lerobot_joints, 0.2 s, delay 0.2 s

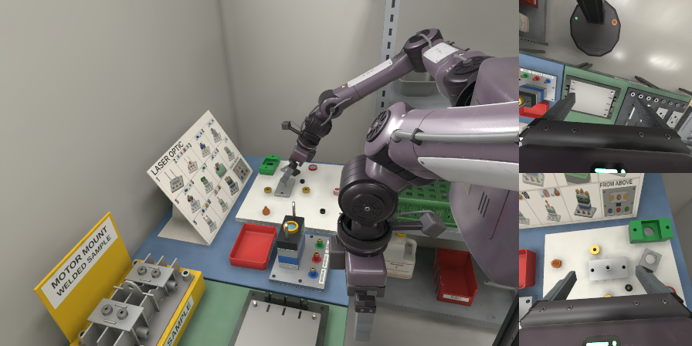R joints 63 90 -93 94 -31 -9 -78, 478 -543 89, 49 -9 -87, -19 -98 0, 110. L joints 151 34 -129 139 -54 32 -172, 323 130 303, 0 0 -100, 0 100 0, 110. Torso joints 828. Base. Camera 387 491 782, 15 -82 -56, -99 -12 -9
{"right_j1.pos": 63.4, "right_j2.pos": 89.7, "right_j3.pos": -93.3, "right_j4.pos": 93.5, "right_j5.pos": -30.6, "right_j6.pos": -8.8, "right_j7.pos": -78.3, "right_grip.pos": 100, "left_j1.pos": 150.7, "left_j2.pos": 33.9, "left_j3.pos": -129.4, "left_j4.pos": 138.7, "left_j5.pos": -54.0, "left_j6.pos": 31.7, "left_j7.pos": -172.3, "left_grip.pos": 100, "t1.pos": 827.6, "forward.pos": 0.0, "left.pos": 0.0, "turn_left.pos": 0.0}

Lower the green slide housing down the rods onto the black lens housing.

{"right_j1.pos": 69.6, "right_j2.pos": 78.5, "right_j3.pos": -101.1, "right_j4.pos": 67.5, "right_j5.pos": -29.3, "right_j6.pos": 5.1, "right_j7.pos": -83.3, "right_grip.pos": 100, "left_j1.pos": 150.6, "left_j2.pos": 33.9, "left_j3.pos": -129.4, "left_j4.pos": 138.8, "left_j5.pos": -54.0, "left_j6.pos": 31.6, "left_j7.pos": -172.3, "left_grip.pos": 100, "t1.pos": 828.3, "forward.pos": -0.1, "left.pos": -0.1, "turn_left.pos": 0.0}
